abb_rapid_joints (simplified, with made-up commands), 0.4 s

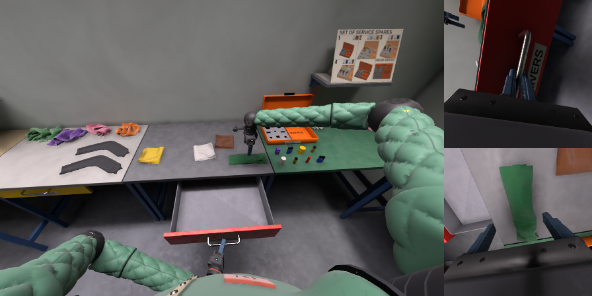R joints 86 43 -108 96 84 -69 -34, 795 -226 932, 0 0 -100, 100 -2 0, 100. L joints 31 30 -119 112 -59 -84 23, 344 -35 698, 89 -36 -29, -31 0 -95, 12. Torso joints 818. Base. Head -5 44. Camera 144 -10 1580, 71 -6 -70, -9 -100 0
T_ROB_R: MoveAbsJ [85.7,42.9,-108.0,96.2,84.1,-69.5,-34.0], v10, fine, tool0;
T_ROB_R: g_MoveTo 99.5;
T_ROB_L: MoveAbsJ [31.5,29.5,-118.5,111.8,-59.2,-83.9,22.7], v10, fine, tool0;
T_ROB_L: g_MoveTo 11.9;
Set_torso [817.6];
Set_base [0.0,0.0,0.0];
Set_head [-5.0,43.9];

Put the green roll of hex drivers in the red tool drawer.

T_ROB_R: MoveAbsJ [85.7,42.9,-108.0,96.2,84.1,-69.4,-34.0], v10, fine, tool0;
T_ROB_L: MoveAbsJ [31.3,29.5,-118.6,111.7,-59.2,-84.0,22.7], v10, fine, tool0;
T_ROB_L: g_MoveTo 29.9;
Set_head [-5.1,44.0];
